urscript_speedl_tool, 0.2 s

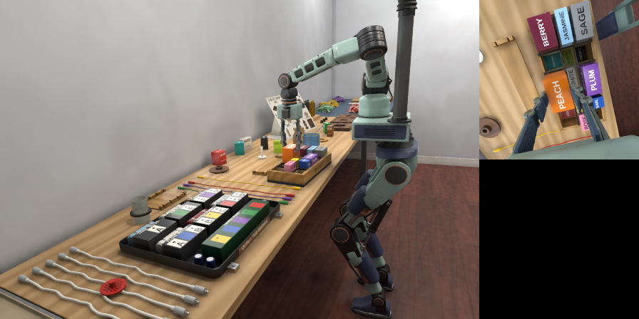R 203 352 1390, 1 100 0, 84 -1 -54, 51. Base. Camera 1235, -2 28 96, 100 7 0

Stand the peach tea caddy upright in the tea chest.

speedl(in_tool([-0.002, -0.002, 0.089, -0.01, -0.01, 0.01]), a=5)
rq_move(171)
set_base([0.000, 0.000, 0.00])
